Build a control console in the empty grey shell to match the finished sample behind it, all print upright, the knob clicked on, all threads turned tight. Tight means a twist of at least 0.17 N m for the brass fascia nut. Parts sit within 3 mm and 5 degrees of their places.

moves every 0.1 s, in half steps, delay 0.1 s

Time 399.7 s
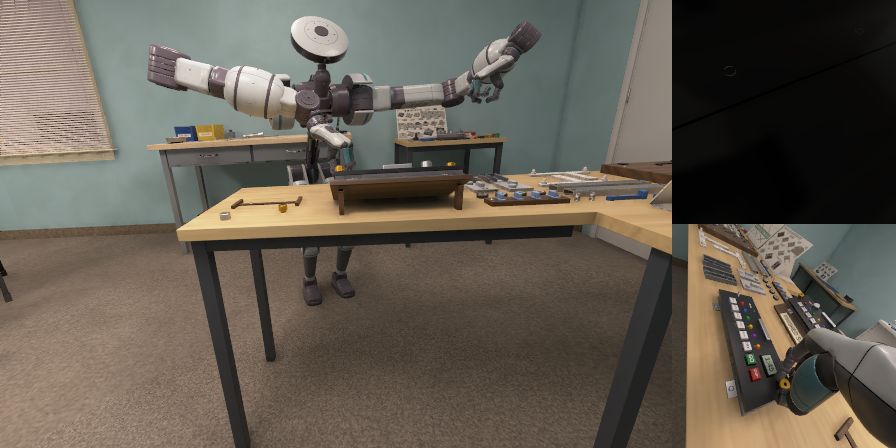C518 R498540499502600498564497423009t521543653i534573654m508571653e370452514 L646487580500600500600500499004t525459634i526425635m509446593e645470674

R504500500498600501500i497484494
R503500498498610501500e640502448
R503500498499614503500
R503500498500614504500e641502468
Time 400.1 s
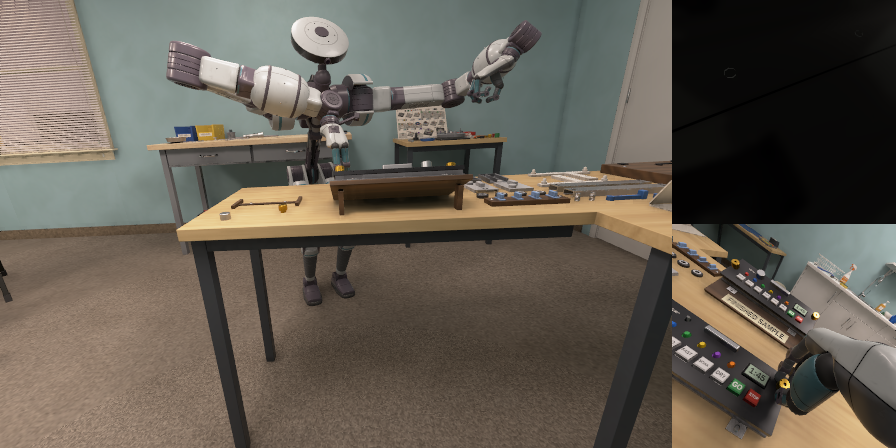C518 R499540499502600497495497400009t521542653i534573654m508571653e392452504 L646487580500600500600500499004t525459634i526425635m509446593e646470674

R503500498500614504500e641448487 Le499502498
R503502498499612506500e639398507
R501500497499614506500e613426511
R500500496500608504500e565486502
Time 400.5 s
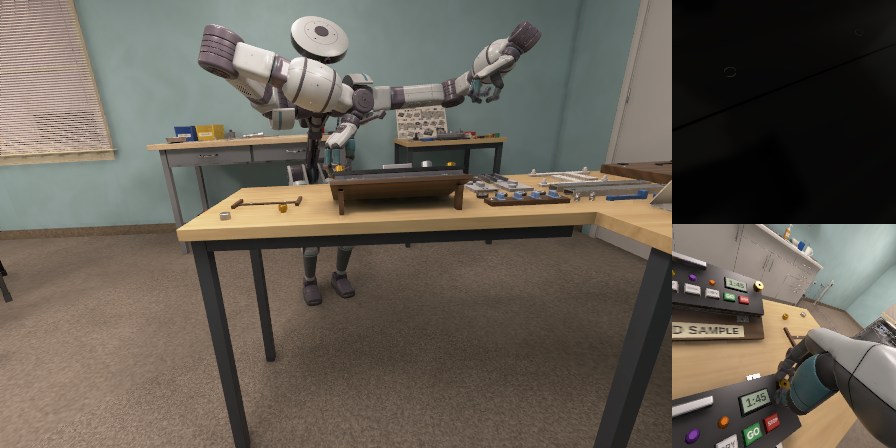C518 R499540499498600498422497437009t521542653i534573654m508571653e420443501 L646487580500600500600500499004t525459634i526425635m509446593e645470674

R498500497502584503500e542494502
R496500498501564502500e528480506
R497500499501558502500
R496500498501556502500e503508498
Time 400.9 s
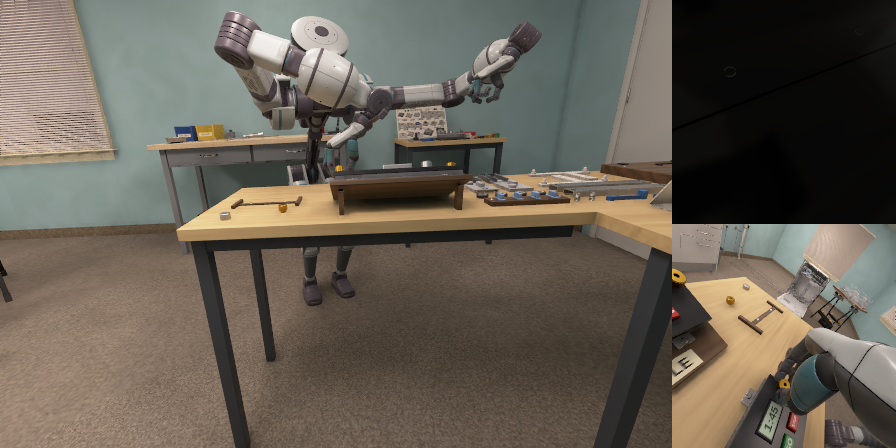C518 R499540499496600500400496498009t521542653i534572654m508571653e431439502 L646487580500600500600500499004t525459634i526425635m509446593e645470674

R496500498503556501500
R497500499502556499500
R496500500500556500500
R496500500500556500500e482508497
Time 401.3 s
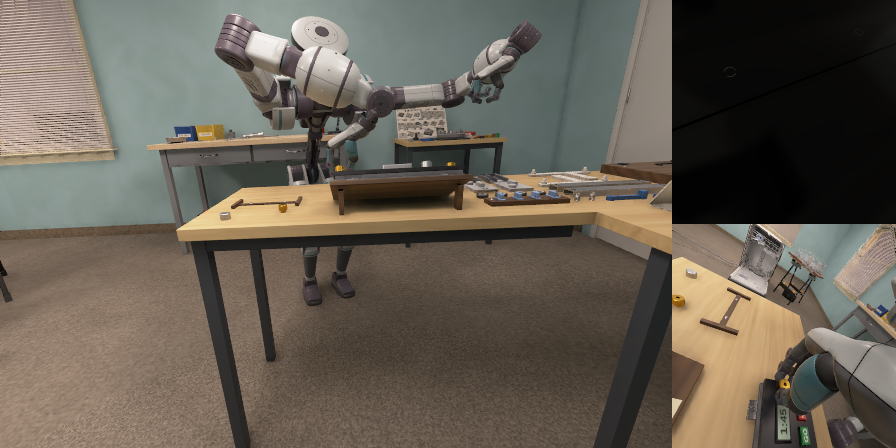C518 R499540498496600501408496539009t520542653i534572654m508571654e430441501 L647487580500600500600500499004t525459634i526425635m509446593e645470674

R496500500503556501500
R496500500502556499500t507532487m500489495
R496500500502556499500e456528494
R497500502502556499500
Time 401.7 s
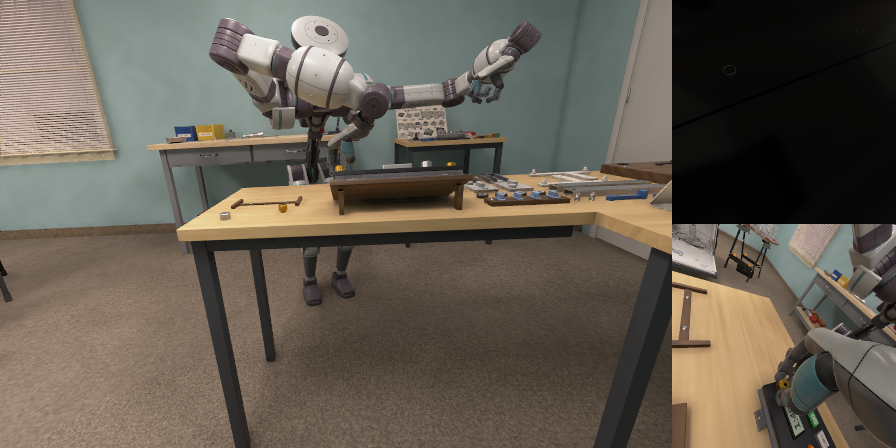C518 R499540498497600503432496573009t518542653i534572654m508572654e425443500 L647487580500600500600500499004t525459634i526425635m509446593e645470674

R496500500502556499500
R497500502502558499500
R497500502502558499500t511531487m499486493
R497498502502550499500e457498506
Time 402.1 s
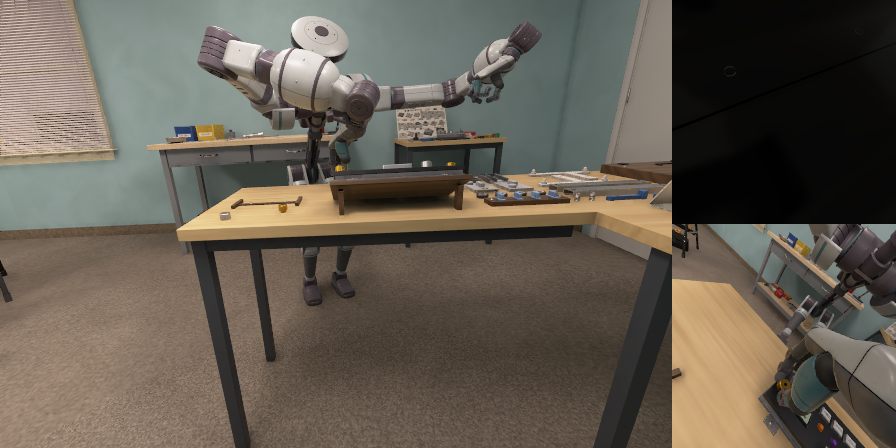C518 R499540498498600504462496592009t516543652i534571654m509573654e415447500 L646487580500600500600500499004t525459634i526425635m509446593e645470674

R498498504502536499500
R499498503500526500500t514532488i497488495
R501500502499522498500
R502500503501520497500
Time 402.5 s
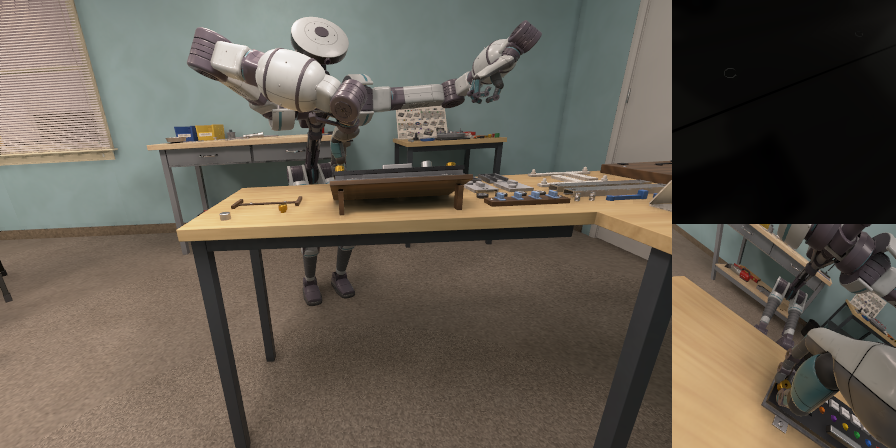C518 R498540498499600504495496600009t518542653i534569653m509575655e408447501 L646487580500600500600500499004t525459634i526425635m509446593e646470674

R502498503502520499500m499483492
R500500500500496500500
hold
hold
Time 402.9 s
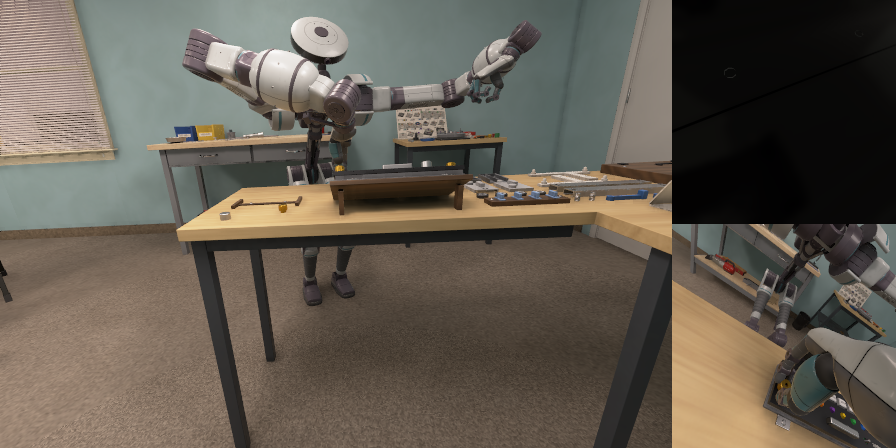C518 R498540498501600504502496600009t519543653i534569653m509576655e406448502 L646487580500600500600500499004t525459634i526425635m509446593e646470674

hold
hold
Rt508522492i498492497m499487494
Rt502507498i499498499m500496498
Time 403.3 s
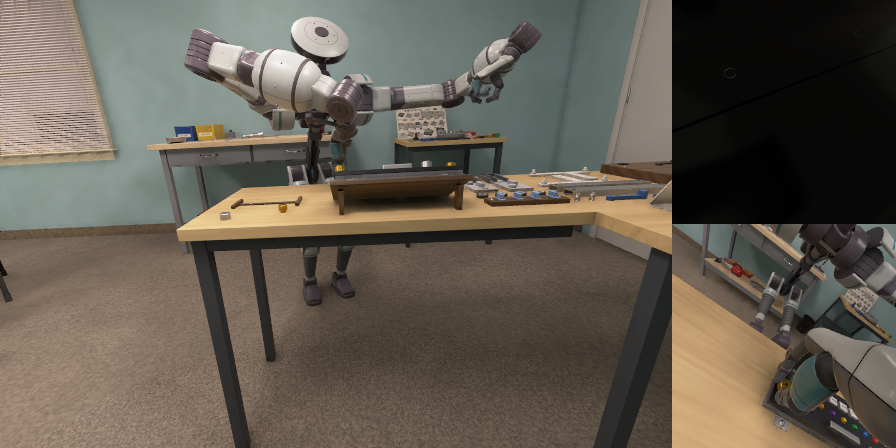C518 R498540498501600504499496600009t519543653i534570653m509575655e406448501 L646487580500600500600500499004t525459634i526425635m509446593e646470674

Rt500499500i500501500m500501500
hold
Rt501500500i500501500
Rt501500500i500501500m500501500
Rt501498500i500503500m500503500
Rt502495500i499506500m500505500
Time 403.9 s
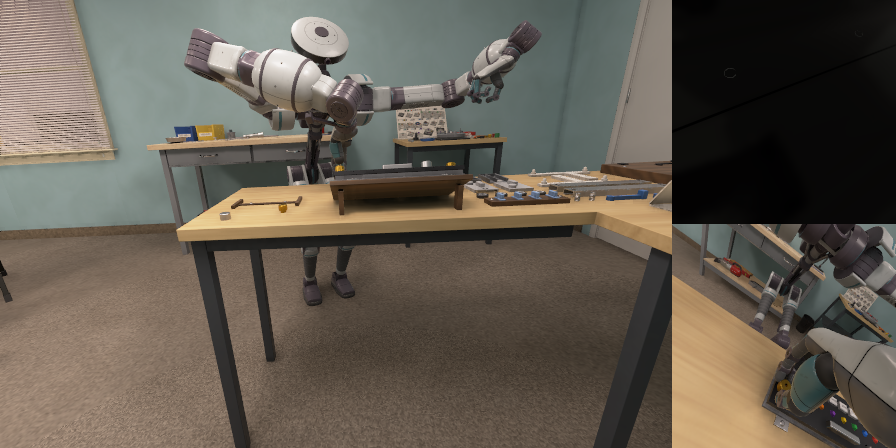C518 R498540498500600504500496600015t519540653i535573654m510578655e406448501 L646487580500600500600500499004t525459634i526425635m509446593e646470674

Rt502495500i499507501m500503500
Rt502496500i499505501m500500499
Rt502498500i500502501
Rt501500500
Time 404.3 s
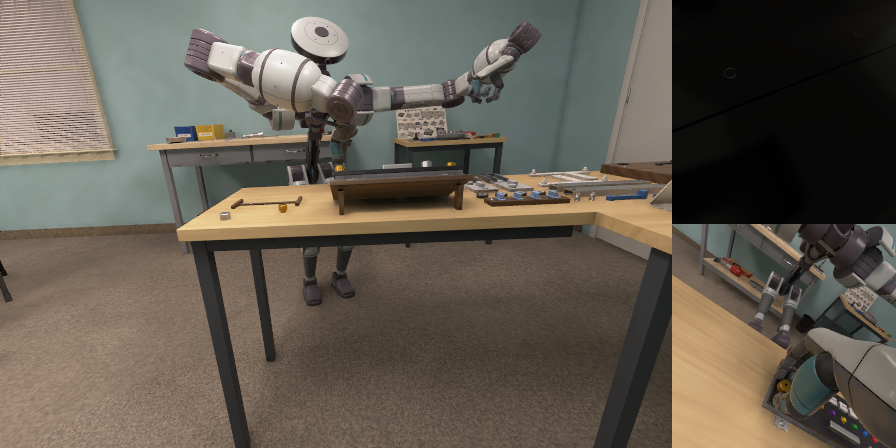C518 R498540498500600504500496600024t521535653i534579655m510581655e406448501 L646487580500600500600500499004t525459634i526425635m509446593e646470674

Rt500502500
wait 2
Rt500499500i500503499m500502500
Rt500496500m500503500
Ri500503500
Rt500497500
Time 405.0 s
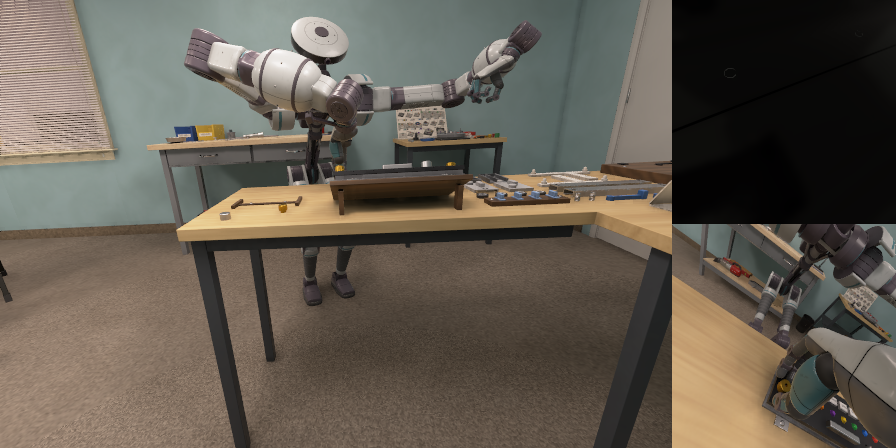C518 R498540498500600504500496600028t521534653i534582654m510582654e406448501 L646487580500600500600500499004t525459634i526425635m509446593e646470674

R500498500t500499500
R500486500
R498474497500498500500
R488462481500490500500
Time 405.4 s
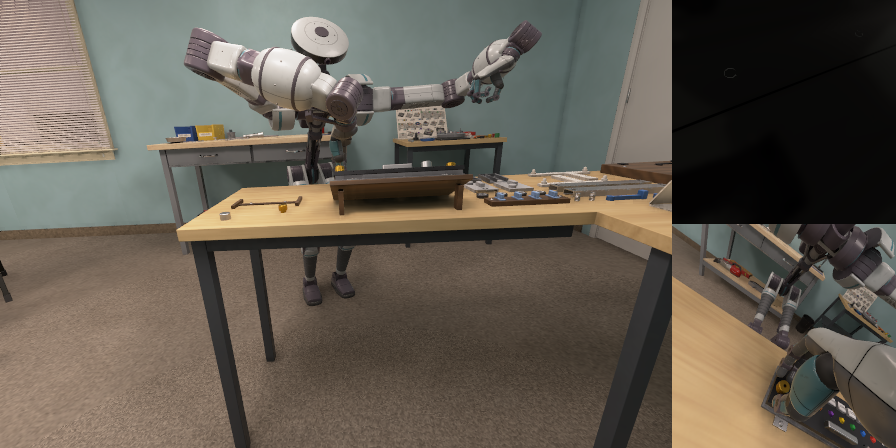C518 R498539498500600504500496600030t521532653i534583655m510583654e406447502 L646487580500600500600500499004t525459634i526425635m509446593e646470674

R476460458500480500500
R459476431498468501500e512492500
R447496408499456503500e521502496
R441506398499446503500e531508493
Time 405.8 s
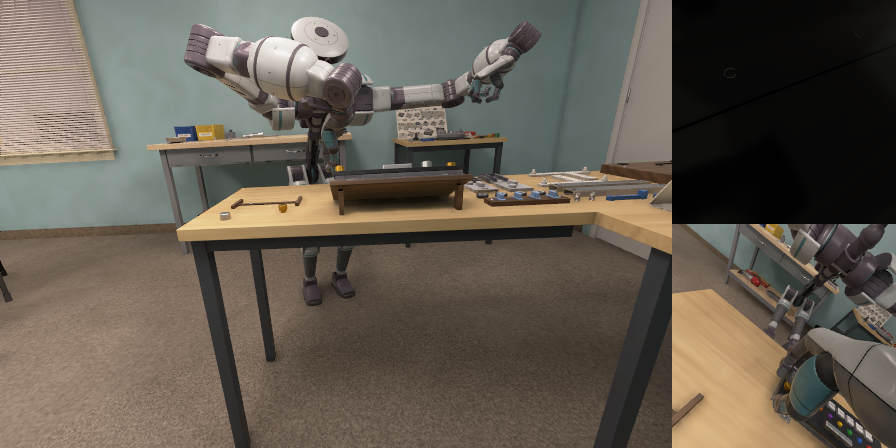C518 R491532487500600504481496598030t521532653i534583655m510583654e406445502 L646487580500600500600500499004t525459634i526425635m509446593e646470674

R438510395499440503500e529510494
R436510394498438504500e526506496
R436510394498438504500e523508495
R438508395497442502500e518506496
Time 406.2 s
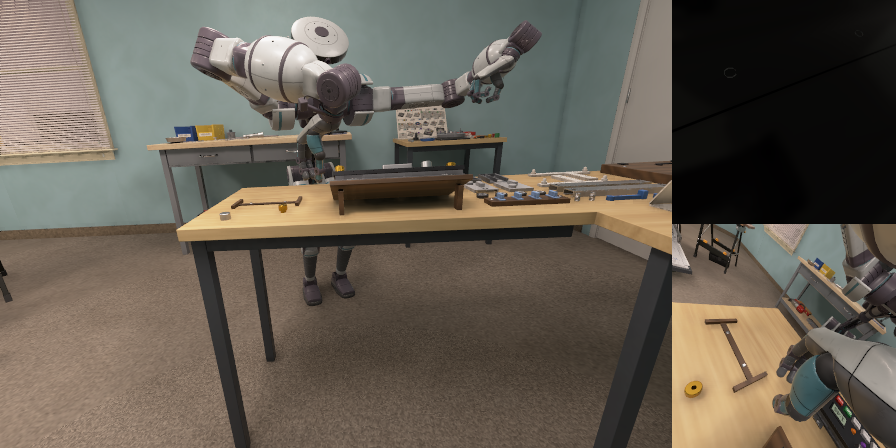C518 R477533464499600504441496580030t521532653i534583655m510583654e411447501 L646487580500600500600500499004t525459634i526425635m509446593e646470674

R440512401497450502500e511504498
R450514416495462503500
R462518436495476503500
R479518463497488502500
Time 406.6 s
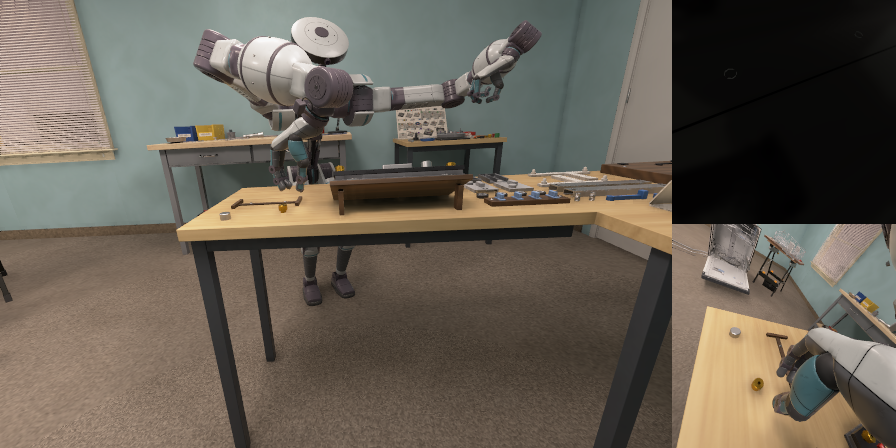C518 R465536445497600503418496557030t521532653i534583655m510583654e414449500 L646487580500600500600500499004t525459634i526425635m509446593e646471674

R491518486
hold
R500504500
hold
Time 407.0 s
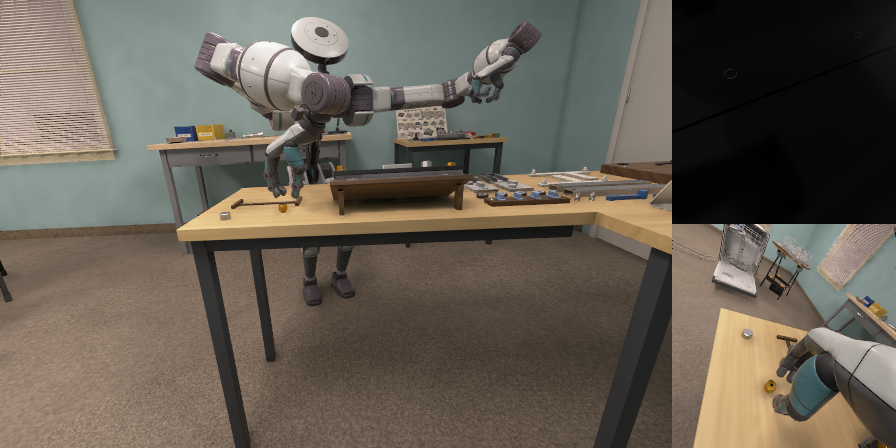C518 R463539442497600503416496554030t521532653i534583655m510583654e415451499 L646487580500600500600500499004t525459634i526425635m509446593e646471674

hold
R495506496
R489514493
R485528491500498500500
R485536491
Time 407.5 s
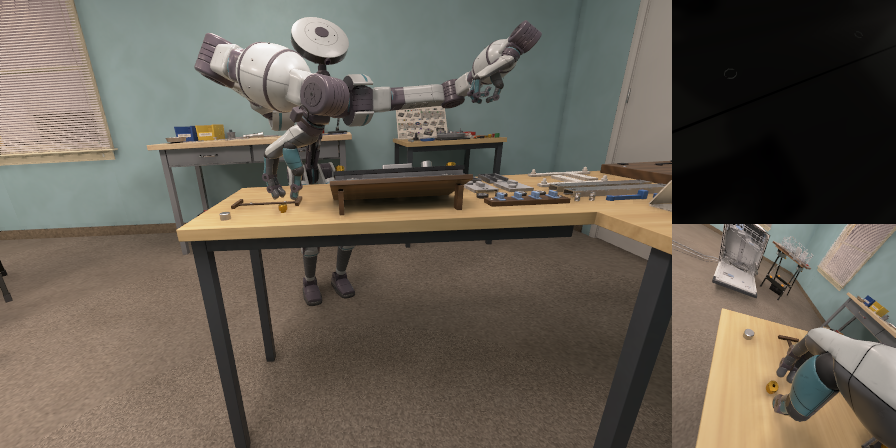C518 R462540441496600502416496554030t521532653i534583655m510583654e414452499 L646487580500600500600500499004t525459634i526425635m509446593e646471674

R491532496
R497520499
hold
R500502500
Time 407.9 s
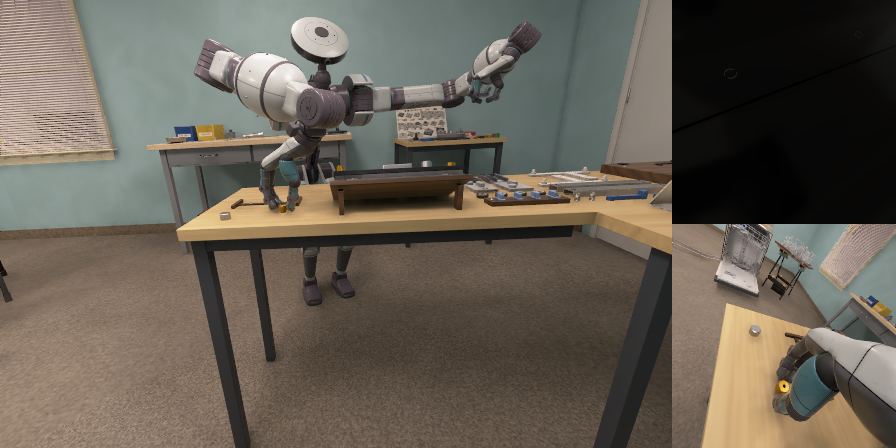C518 R460547440496600502416496554030t521532653i534583655m510583654e414455499 L646487580500600500600500499004t525459634i526425635m509446593e646471674

R500500500
hold
Rt500502500i500498500m500499500
Rt500505500i500494500m500496500
Rt500505500
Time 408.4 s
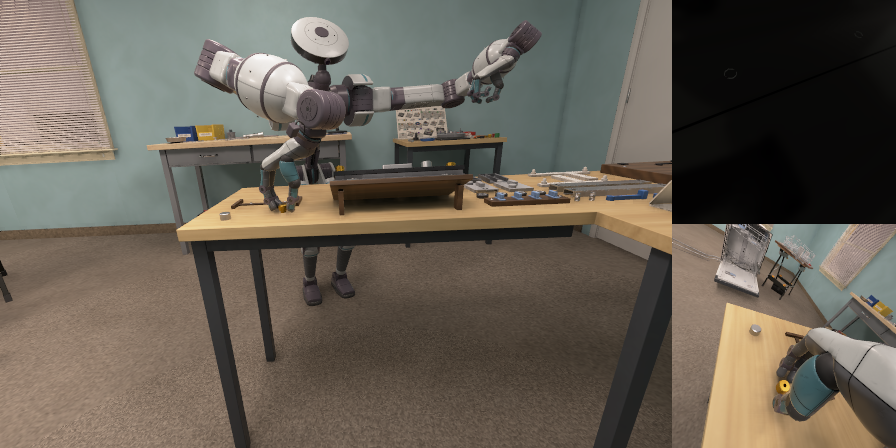C518 R460547440496600502416496554029t521533653i534582655m509583654e414455499 L646487580500600500600500499004t525459634i526425635m509446593e646471674

Rt500505500i500494500m500496500
Rt500504500i500494500m500496500
Rt500504500i500494500m500496500
Rt500504500i500494500m500496500
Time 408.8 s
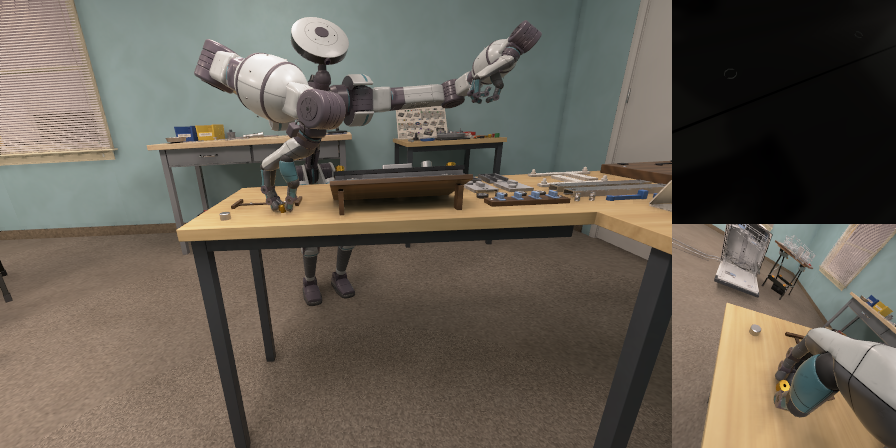C518 R460547440496600502416496554017t521539653i534574655m509577654e414455499 L646487580500600500600500499004t525459634i526425635m509446593e646471674

Rt500499500i500499499m500495500
Rt500503499i499497499m499499500
Rt501509497i499495498m499498498
Rt501512497
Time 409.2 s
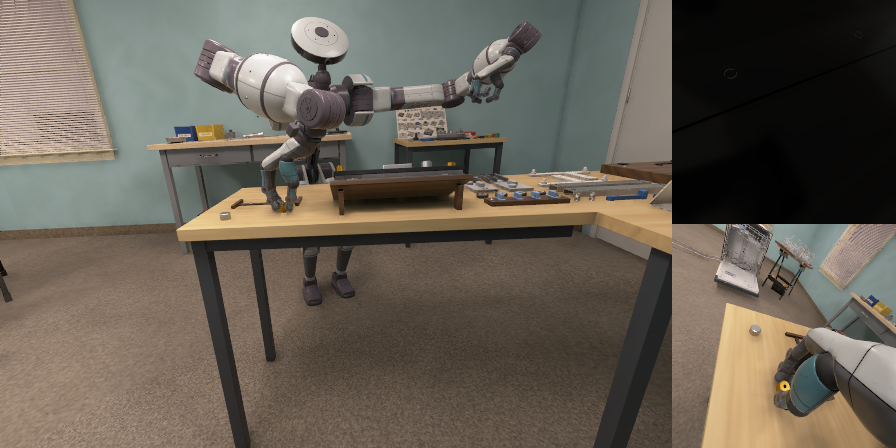C518 R460547440496600502416496554014t521539653i534572655m509575655e414455499 L646487580500600500600500499004t525459634i526425635m509446593e646471674

Rm500497498
R500498500t501509498i499495499m500496499
R500486500i499495498
R500470500500498500500
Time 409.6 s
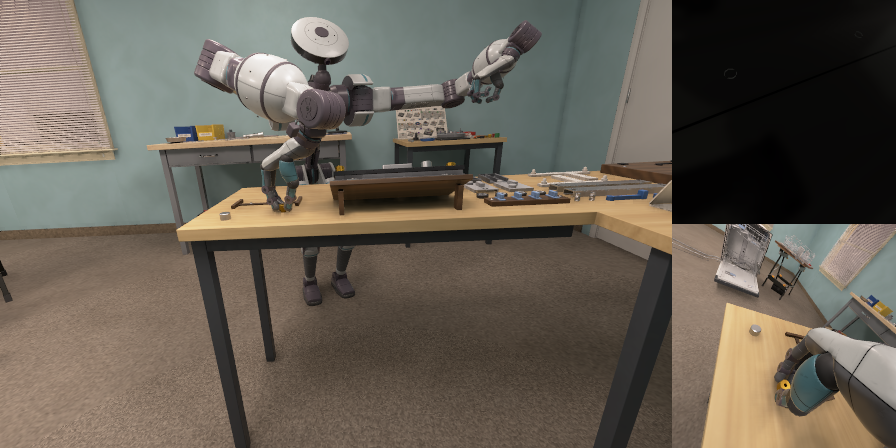C518 R460547440496600502416496554012t521542653i534572655m509575654e414455499 L646487580500600500600500499004t525459634i526425635m509446593e646471674

R500448500498488501500e494464506
R504428502498474501500e489448512
R520412513500456500500e489434516
R542414526501440502500t501510497i498495499m500495498e496430519
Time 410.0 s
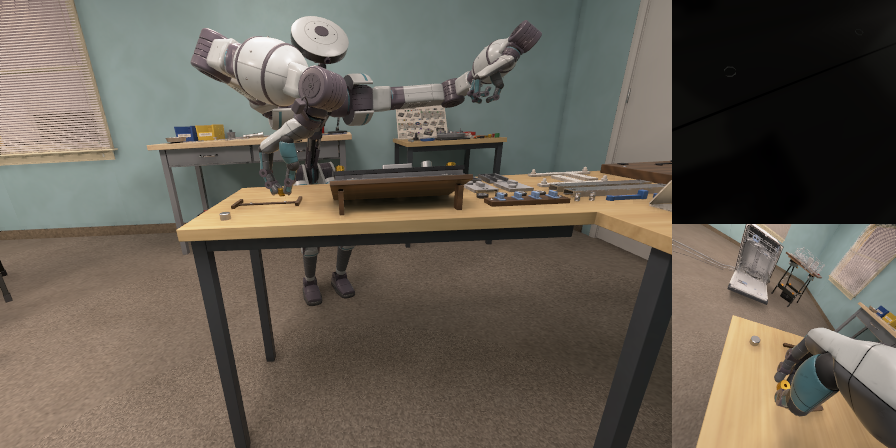C518 R460536440496600501411496545011t521541653i534571654m509575654e412448500 L646487580500600500600500499004t525459634i526425635m509446593e645470674

R573442544501428502500t501511497i498494499
R597474557500420500500t502513496i498493498m500494497
R608496562500412500500
R608500562500406500500e518466510
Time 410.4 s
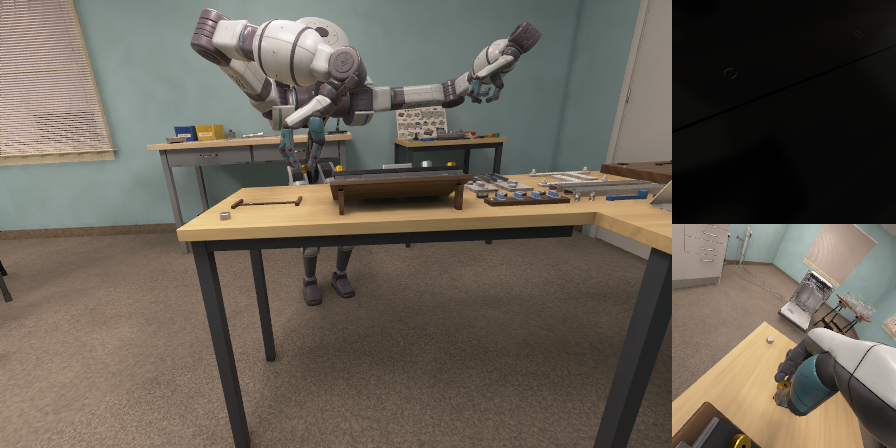C518 R478523450496600499401496485011t521542653i534571655m509575654e413436504 L646487580500600500600500499004t525459634i526425635m509446593e646471674

R602500561500404500500e509468511
R599500560500402500500e497482507
R598500559501402497500e477512498
R597500557501402497500
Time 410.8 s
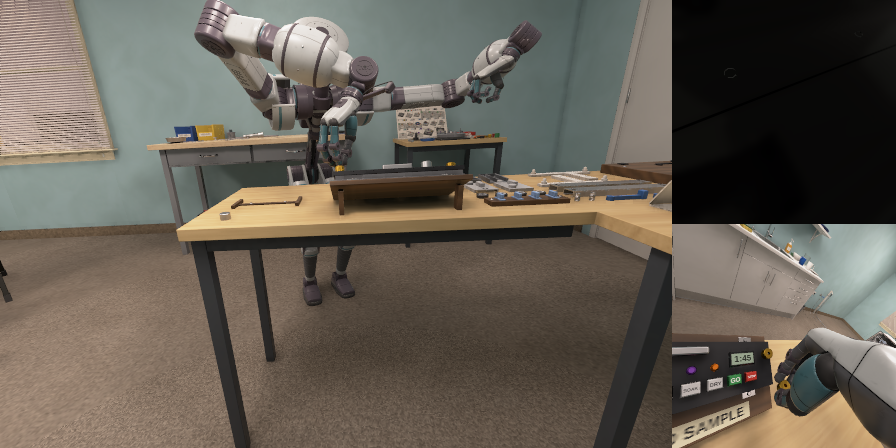C518 R501523463496600496437494423011t521542653i534571655m509575654e416430505 L647487580500600500600500499004t525459634i526425635m509446593e646470674

R596502555501402497500
R599500556502402496500
R600500558502402496500e480510498
R600502558502402496500e489510497
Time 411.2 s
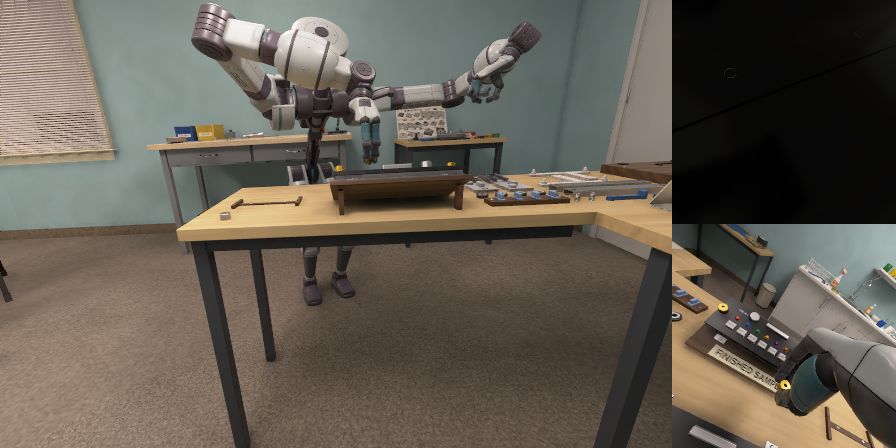C518 R520523473498600495497495400011t521542653i534571655m509575654e413432505 L646487580500600500600500499004t525459634i526425635m509446593e646470674

R603502558502402496500e501516494
R606500559502404496500e514520491
R607500558504410495500e532516491
R607500558504418495500
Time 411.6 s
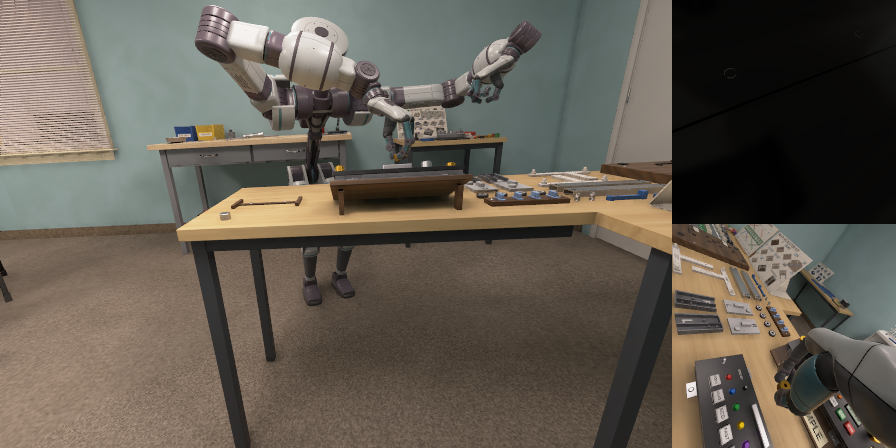C518 R543524487501600496565497424011t521542653i534571655m509575654e415434504 L646487580500600500600500499004t525459634i526425635m509446593e646470674

R604510557504428495500
R596524551502440496500
R565540532502458496500e551544487
R532550513502476496500e529542489
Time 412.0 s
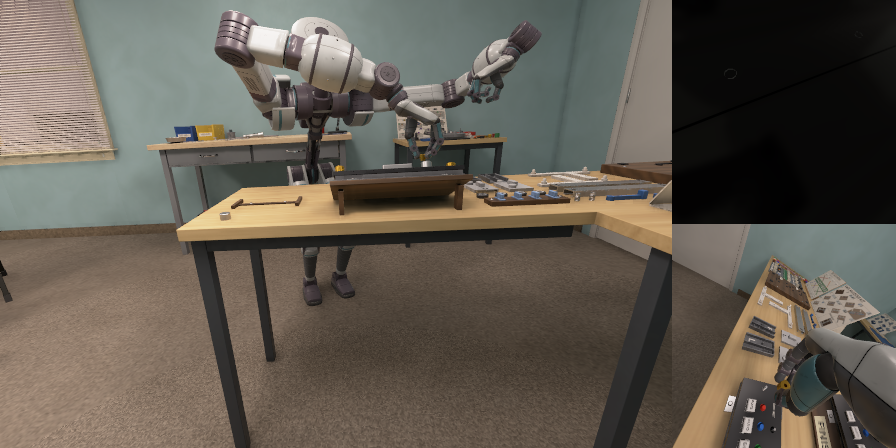C518 R567527500503600498596497474011t521542653i534571655m509575654e429438502 L647487580500600500600500499004t525459634i526425635m509446593e646471674

R510540501502490496500e506532491
R502524499t501510497i499494498m500495498e504520495
R501506497502500499500t500509498i499495498m500496499e499506498
Rt500508498e497502499
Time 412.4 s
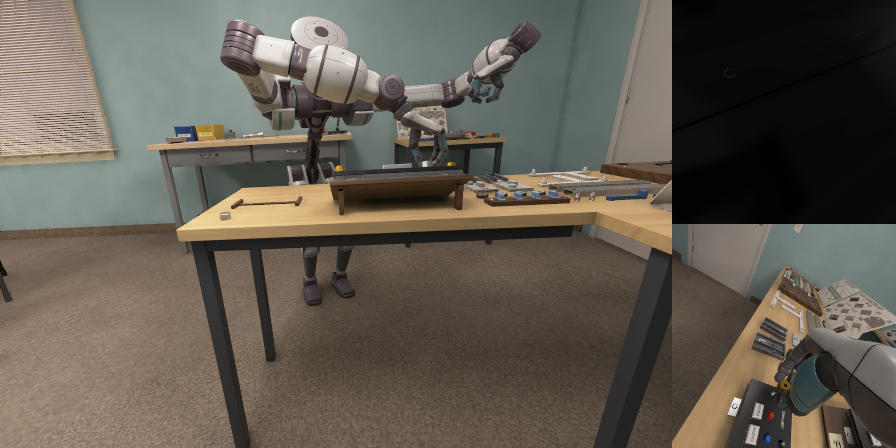C518 R569534501504600499598496481011t521541653i534571655m509575654e433444500 L646487580500600500600500499004t525459634i526425635m509446593e646470674

R501498497
Rt501509498
hold
hold
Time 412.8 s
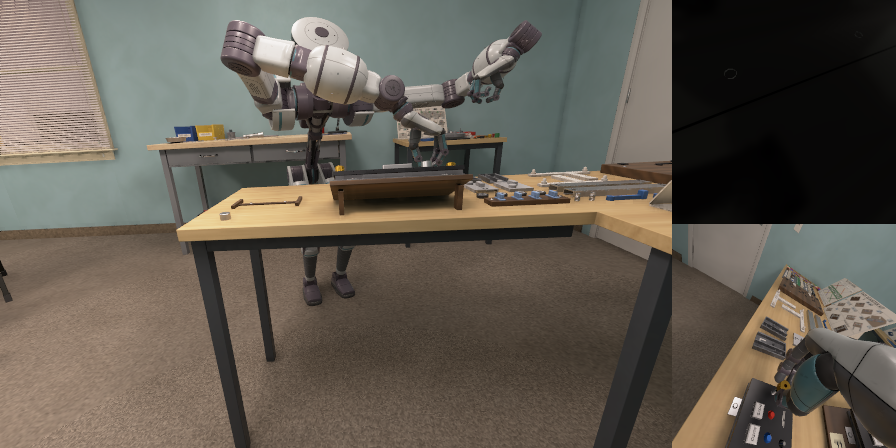C518 R569534501504600500598496481012t520541653i534571654m509575654e433445500 L646487580500600500600500499004t525459634i526425635m509446593e646471674

hold
R500504504
R500506507
R499510506
R499510503
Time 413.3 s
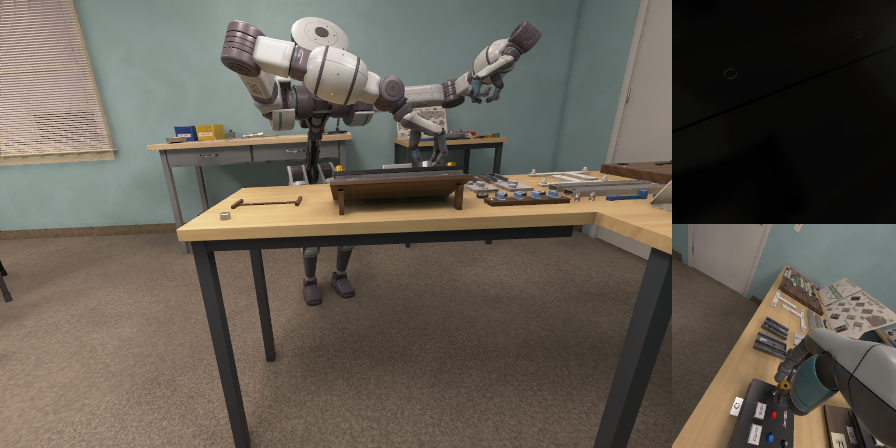C518 R569535502504600500598496481012t520541653i534571654m509575654e433445500 L646487580500600500600500499004t525459634i526425635m509446593e646471674

R498512501
R500512500
R500512500
R500510500
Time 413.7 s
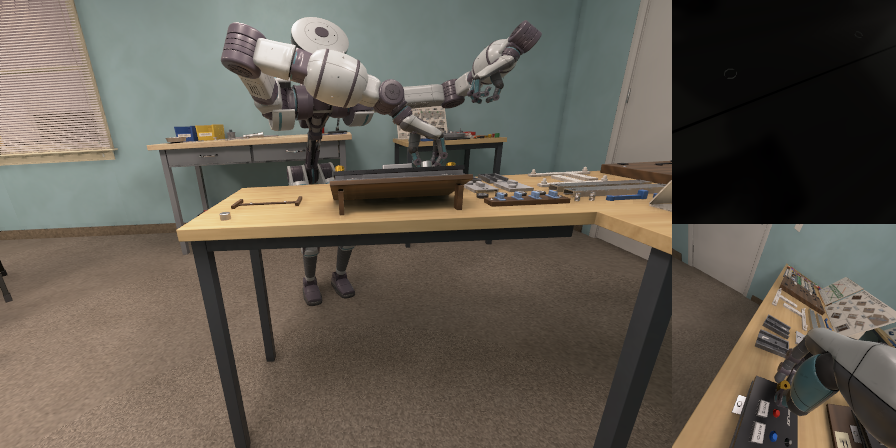C518 R569537502504600500598496481012t520541653i534571654m509575654e434446500 L646487580500600500600500499004t525459634i526425635m509446593e646471674

R500510500
R500510500
R500500500t502511497m499495498
Rt503512496
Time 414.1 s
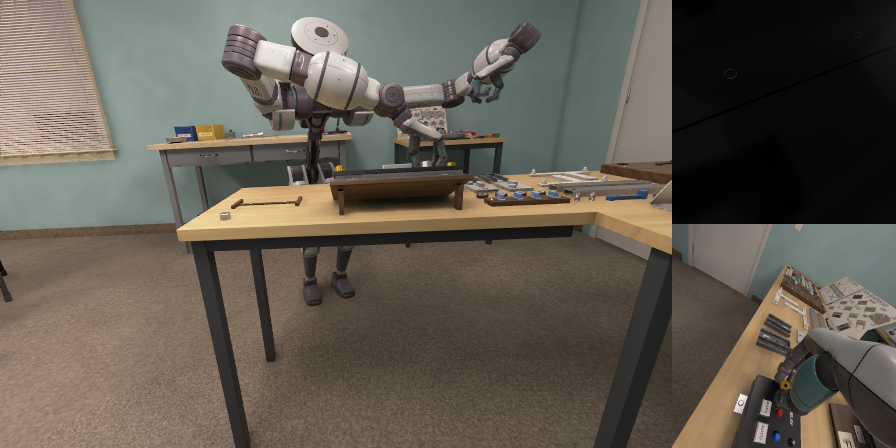C518 R569539502504600500598496481011t520541653i534571654m509575654e434448500 L646487580500600500600500499004t525459634i526425635m509446593e646471674

Rm500494497
hold
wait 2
R499500498t502511497m499495498
Rt502516495i499492497m499493497
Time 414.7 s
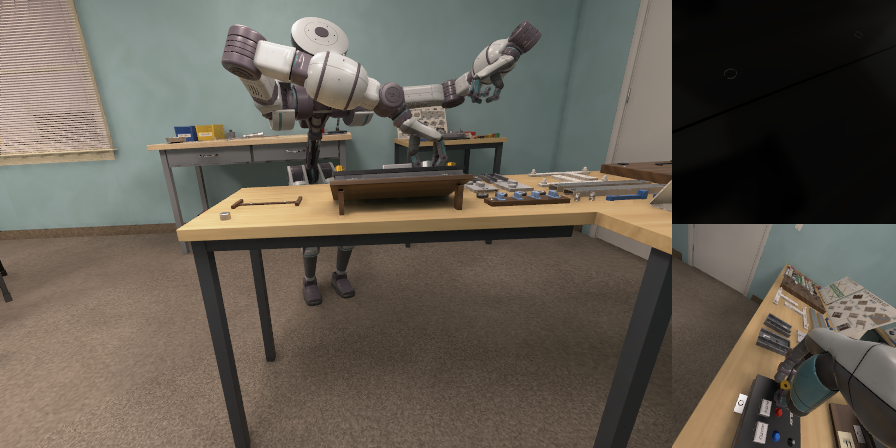C518 R569539502504600500598496481011t521541653i534571654m509575654e434448500 L646487580500600500600500499004t525459634i526425635m509446593e646471674

R500500500500504500500t503521493i498490496m499490496
R500500500500524500500e498510497
R500500500500546500500t503521493i498490497e502520496 Le500500500
R502500499500566500500t503522492i498489496m499489495e508554490
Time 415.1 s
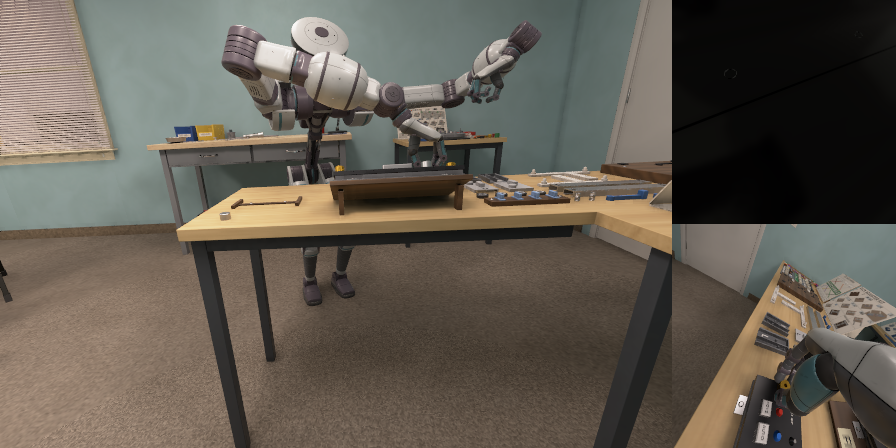C518 R569539502504600500596496474010t521542653i534570654m509575654e434448499 L646487580500600500600500499004t525459634i526425635m509446593e646471674

R501500497498580501500t503525491i497487496m499487495e525558491
R501500497497588499500t504530488i496485494m499485493
R501500497498598501500
R502500496498608501500t503530488m500487494
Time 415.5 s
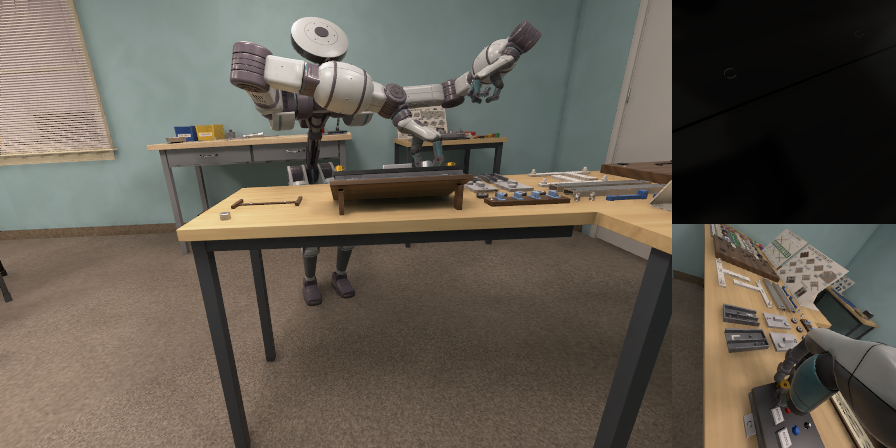C518 R569539502504600498567496426009t522543653i534571655m508573653e440458498 L646487580500600500600500499004t525459634i526425635m509446593e646471674

R501502497498614504500t502530488e626498527
R501502497498616504500e628494535
R501502497498616504500e623498541
R499502498499616503500e611514541
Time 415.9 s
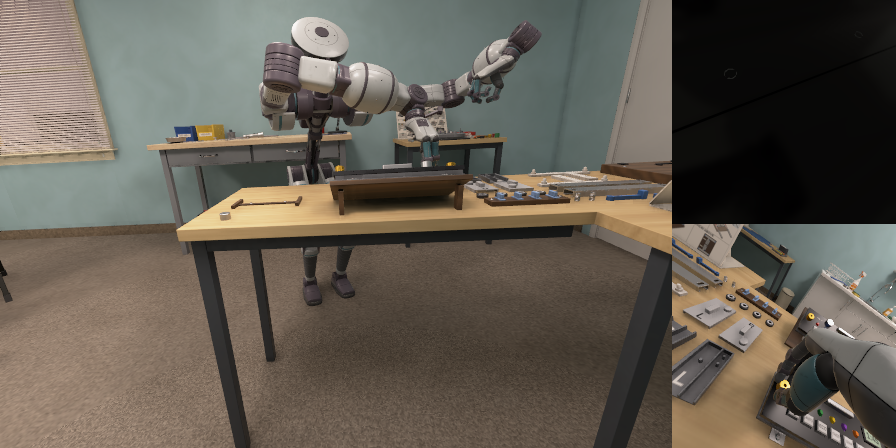C518 R570539502502600497490497401009t522542653i534570654m509573653e464459503 L647487580500600500600500499004t525459634i526425635m509446593e646471674

R499502498500614504500
R499502498500614504500e588522542
R499502498500614504500e581490546
R497502499502616503500e567478543
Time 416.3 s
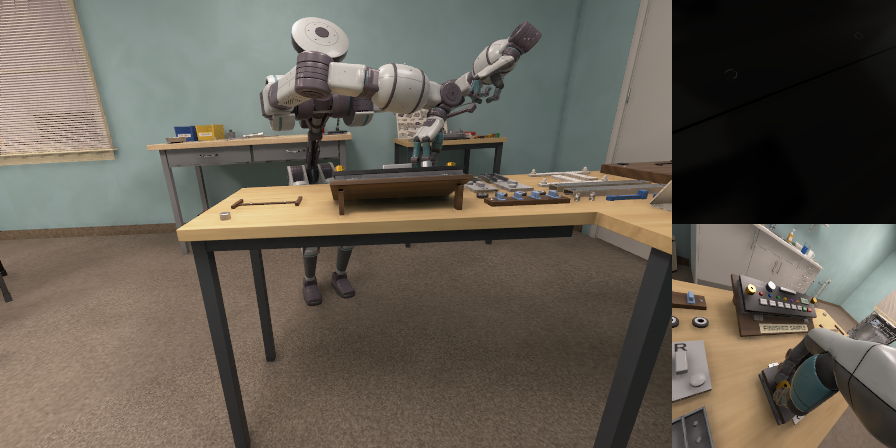C518 R570539502498600497417497444009t522542653i534570654m509573653e484463511 L647487580500600500600500499004t525459634i526425635m509446593e646471674

R497502499501616502500e546490532
R497502499501614502500e525510517
R497502499502614499500
R497502499503616498500e470550474
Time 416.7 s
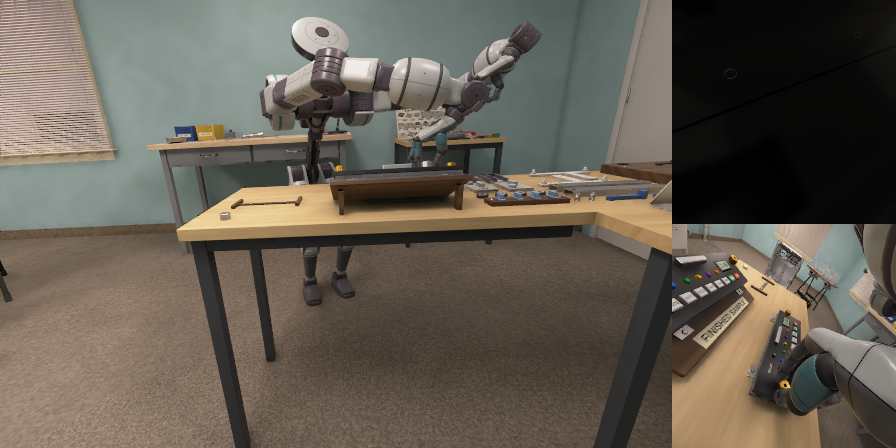C518 R570539501496600500404496527009t522542653i534570654m509573653e495461518 L647487580500600500600500499004t525459634i526425635m509446593e646471674

R497502499503616498500
R497502499503616498500
R498502501502616496500
R498502501502616496500
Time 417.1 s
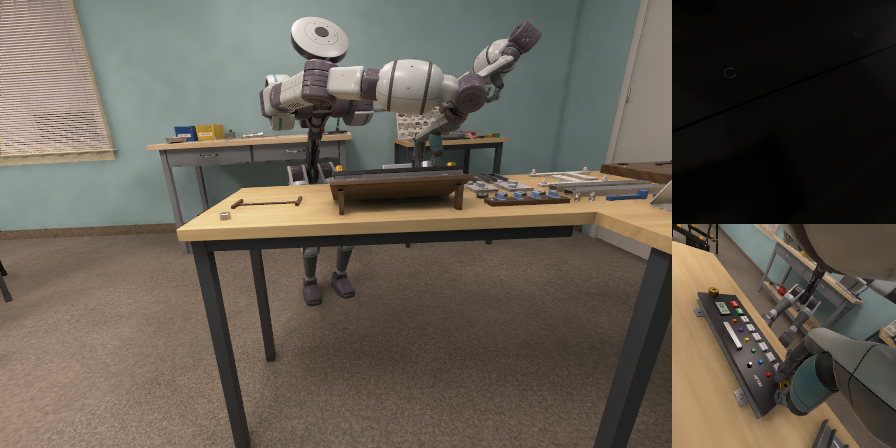C518 R569539501497600502459497591009t521542653i534570654m509573653e484469511 L646487580500600500600500499004t525459634i526425635m509446593e646470674

R500502500502616496500e364490449
R500502500504614495500
R500500500503610493500t502530488
R500500500500600493500
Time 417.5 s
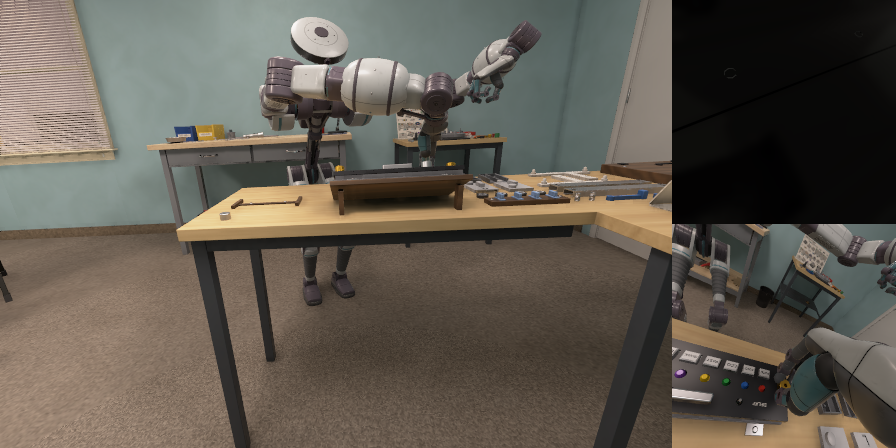C518 R569539501499600503542498591009t521542653i534570654m509573653e458467501 L646487580500600500600500499004t525459634i526425635m509446593e646471674

R500500500500580493500
R501500497501556494500
R501500497501528494500
hold
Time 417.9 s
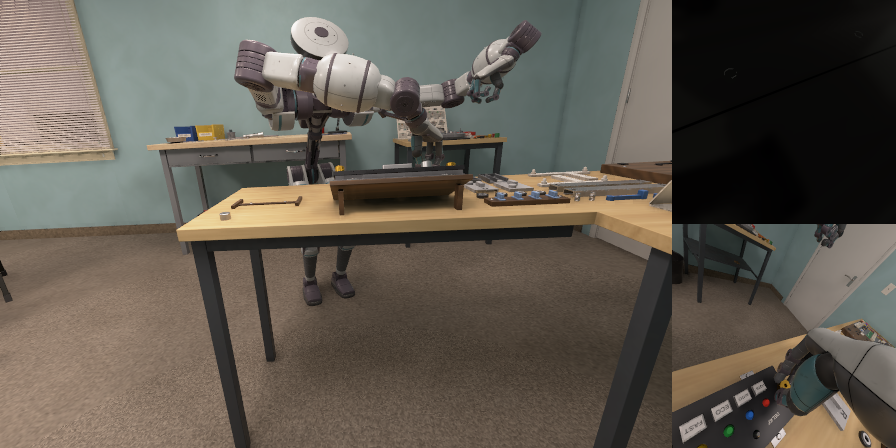C518 R569539502502600503586497550009t521542653i534570654m509574654e441456499 L646487580500600500600500499004t525459634i526425635m509446593e646471674

hold
hold
R500500500500500500500
hold
